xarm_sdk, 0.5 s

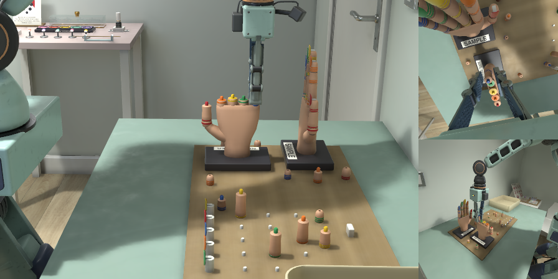R 464 330 171, 0 0 -100, 7 -100 0, 29. Base. Camera 456 -952 546, -6 93 -35, 100 7 0
arm.set_servo_cartesian([464.0, 330.0, 171.1, -179.9, 0.1, 4.1])
arm.set_gripper_position(177)
base.move(0.0, 0.0, 0.0)

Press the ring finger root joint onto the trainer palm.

arm.set_servo_cartesian([464.0, 330.0, 206.0, -179.9, 0.1, 4.1])
base.move(-0.1, -0.1, 0.0)
